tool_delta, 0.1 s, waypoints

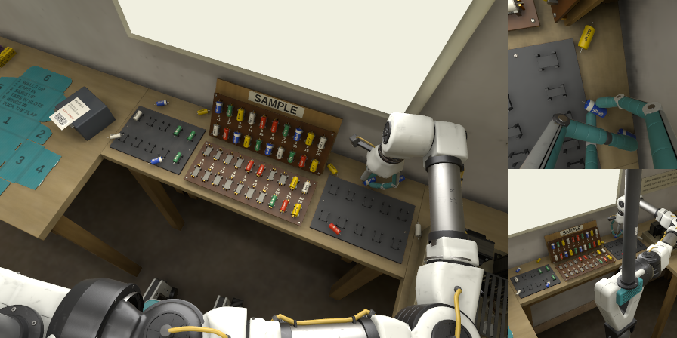R 294 843 403, 4 99 13, 90 -10 42, 40, tips 0 53 154, 11 6 198, -13 5 200. Base. Camera 873, -2 88 47, 100 2 0

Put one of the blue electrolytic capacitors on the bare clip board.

R522431471498492574486t500500500i492498497m507500498 B500500500
